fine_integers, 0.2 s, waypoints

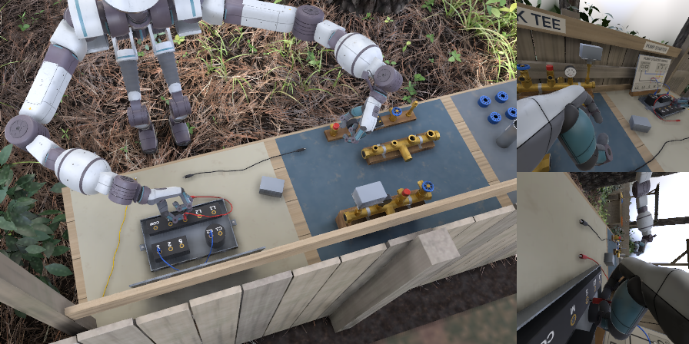R 902 -7 68, 70 37 -61, -43 90 6, 0, tips 25 44 133, 28 69 136, 9 56 79. L 779 626 199, -9 -66 -74, -99 14 0, 12, tips 24 -35 133, 26 -81 135, 9 -54 93. Base. Camera 1549 -33 1701, -41 18 -89, 29 96 6
90162,-685,6803,-4598,22026,3126,0,2459,4376,13328,2751,6924,13581,864,5595,7923,77910,62552,19948,16487,-18971,6364,1218,2418,-3500,13315,2577,-8118,13535,875,-5398,9255,0,0,0

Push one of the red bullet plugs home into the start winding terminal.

90154,-687,6341,-4584,21935,3160,59,2528,4708,13202,2820,6521,13374,866,5594,7934,77897,62521,19987,16489,-18975,6359,1267,2429,-3464,13325,2579,-8137,13543,876,-5439,9217,2,-21,4
